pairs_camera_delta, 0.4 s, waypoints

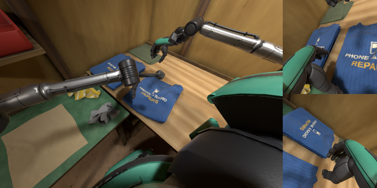R 89 -205 541, -13 55 82, -71 -64 31, 34, tips 15 23 124, 21 71 125, 4 71 125, -13 72 122, -28 74 109. L -42 -38 493, -7 56 83, 8 83 -55, 96, tips 15 12 123, 21 -106 124, 4 -106 125, -12 -107 121, -28 -103 103. Base. Head -32 46. Camera 1294, 6 -62 -78

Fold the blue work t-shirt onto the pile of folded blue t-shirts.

R: position x=-1 y=-1 z=+3 rotation rx=-0.2 ry=+0.0 rz=+0.0 grip=-1 thumb thumb_x=+0 thumb_y=+1 thumb_z=+0 index index_x=+0 index_y=+0 index_z=+0 middle middle_x=+0 middle_y=-1 middle_z=+0 ring ring_x=+0 ring_y=-1 ring_z=+0 little little_x=+0 little_y=+0 little_z=+0 | L: position x=+0 y=-1 z=+3 rotation rx=-0.2 ry=+0.0 rz=+0.0 thumb thumb_x=+0 thumb_y=+0 thumb_z=+0 index index_x=+0 index_y=+0 index_z=-1 middle middle_x=+0 middle_y=+0 middle_z=+0 ring ring_x=+0 ring_y=-1 ring_z=+0 little little_x=+0 little_y=-2 little_z=+0 | base forward=+23 left=-12 turn_left=+0.6
